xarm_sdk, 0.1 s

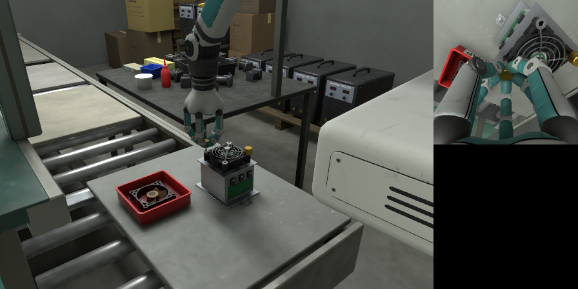R 679 -100 156, 0 -1 -100, -92 39 0, 15, tips 0 -16 146, 15 -5 147, 10 13 146, -9 13 146, -14 -5 146. Base. Camera 28 452 566, 66 -60 -44, -68 -73 -1
arm.set_servo_cartesian([678.8, -100.4, 155.6, -179.8, -0.2, -112.9])
arm.set_gripper_position(82)
arm.move_thumb(0.0, -15.6, 146.3)
arm.move_index(15.4, -5.0, 146.6)
arm.move_middle(9.7, 12.6, 146.1)
arm.move_ring(-8.7, 12.8, 145.8)
arm.move_little(-14.1, -4.5, 146.4)
base.move(0.0, 0.0, 0.0)

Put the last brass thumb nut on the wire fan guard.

arm.set_servo_cartesian([678.6, -100.0, 151.1, -179.8, -0.2, -113.0])
arm.set_gripper_position(4)
arm.move_thumb(0.0, -5.8, 141.1)
arm.move_index(-0.5, -1.6, 137.6)
arm.move_middle(0.2, 1.0, 138.2)
arm.move_ring(-0.6, 1.8, 137.9)
arm.move_little(1.0, 1.3, 137.4)
